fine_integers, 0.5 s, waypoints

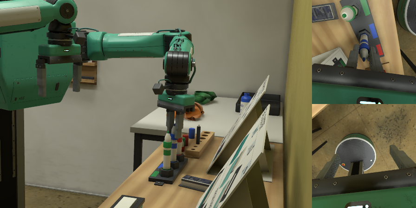R 458 -202 255, 0 0 -100, 0 -100 0, 110. L 652 71 120, -1 0 -100, -98 20 1, 23. Base. Camera 1360 -1026 453, -57 80 -19, 81 58 4
45822,-20232,25526,-31406,4,34,11000,65245,7144,11961,19824,-24319,-55,2258,0,0,0

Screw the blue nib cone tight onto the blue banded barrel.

45840,-20225,25510,-31413,6,46,11000,65246,7198,11754,2892,-31301,-128,1668,1,2,0
